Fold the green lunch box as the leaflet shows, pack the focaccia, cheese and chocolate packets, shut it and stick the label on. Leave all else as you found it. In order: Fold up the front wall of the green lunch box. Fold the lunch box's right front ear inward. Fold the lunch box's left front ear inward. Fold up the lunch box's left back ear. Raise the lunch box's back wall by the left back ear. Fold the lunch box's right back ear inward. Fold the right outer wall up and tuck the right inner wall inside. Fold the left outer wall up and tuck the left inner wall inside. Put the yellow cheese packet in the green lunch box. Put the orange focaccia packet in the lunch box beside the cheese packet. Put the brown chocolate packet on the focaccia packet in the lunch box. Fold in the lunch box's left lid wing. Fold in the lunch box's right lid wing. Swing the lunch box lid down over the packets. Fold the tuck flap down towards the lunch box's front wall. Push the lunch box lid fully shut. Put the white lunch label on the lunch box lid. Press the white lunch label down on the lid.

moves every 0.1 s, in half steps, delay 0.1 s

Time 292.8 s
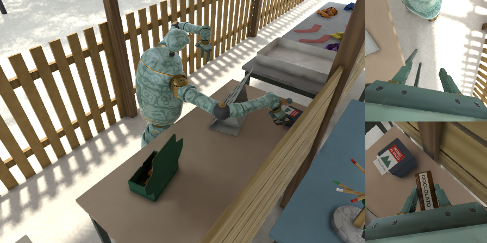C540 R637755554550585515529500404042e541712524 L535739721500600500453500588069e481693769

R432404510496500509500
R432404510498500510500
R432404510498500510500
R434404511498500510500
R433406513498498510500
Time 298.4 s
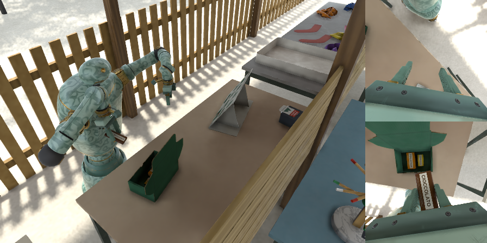C540 R411703469519598493466500406042e357686428 L468739583500600501515499599069e455693654

B479462461
B481466465
B484471471
B488477477
B491484483
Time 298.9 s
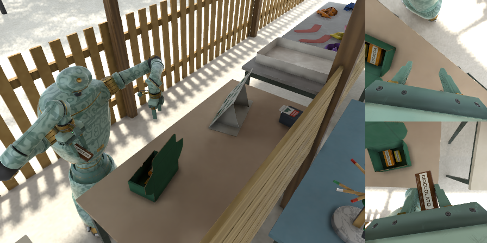C540 R379703447518598490454500411042e321686414 L451739552500600501529499596069e448693624

B495490490
hold
hold
hold
hold
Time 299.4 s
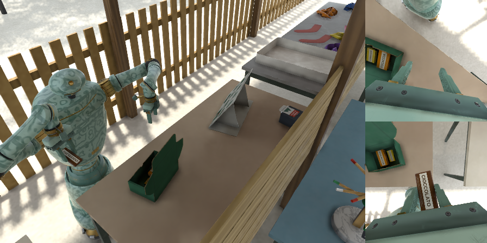C540 R372703442518598489451500413042e312686411 L447739545500600501532499595069e446693617

hold
R500502500 L500502500
R502512501e503512497 L502514501e505516498
R503528499e507528494 L502530501e510534497
R503544497502500501500e508542490 L501546498501500503500e517546496
